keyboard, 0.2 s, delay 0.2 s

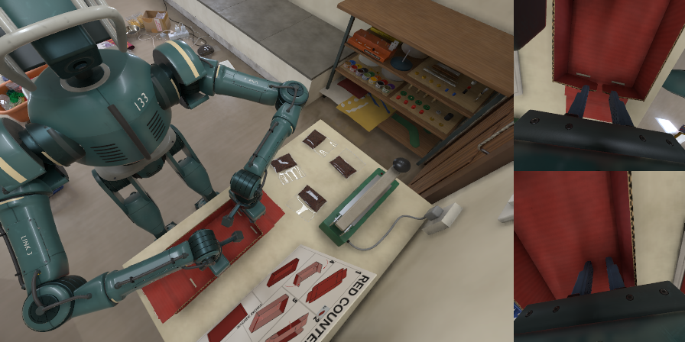R -107 764 114, 0 100 0, 68 -1 -74, 25. L -10 716 248, 2 100 -1, -67 2 75, 37. Base. Camera 779, 2 87 49, 100 -3 0

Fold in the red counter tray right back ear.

R> a3 r28 s7 e2 x25 L> z2
